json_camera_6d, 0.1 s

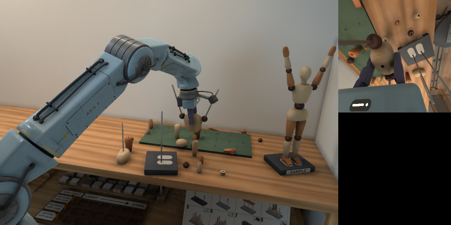R 83 30 1032, 12 95 30, -32 32 -89, 42. Camera 541, 2 -94 -34
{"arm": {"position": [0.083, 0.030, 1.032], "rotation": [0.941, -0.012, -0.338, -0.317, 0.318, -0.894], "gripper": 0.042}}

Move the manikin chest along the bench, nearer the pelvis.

{"arm": {"position": [0.028, 0.015, 1.043], "rotation": [0.868, 0.043, -0.494, -0.484, 0.289, -0.826], "gripper": 0.035}}
